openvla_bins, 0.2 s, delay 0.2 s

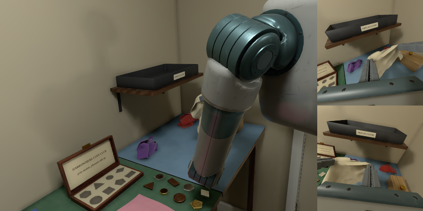R 292 -84 1137, -71 34 61, 54 -29 79, 2. L 198 -32 1021, -42 23 88, 86 -21 47, 2. Base. Camera 589, -8 -95 -30

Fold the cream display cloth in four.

128 128 128 128 128 129 0 128 128 128 128 128 128 0 128 128 128
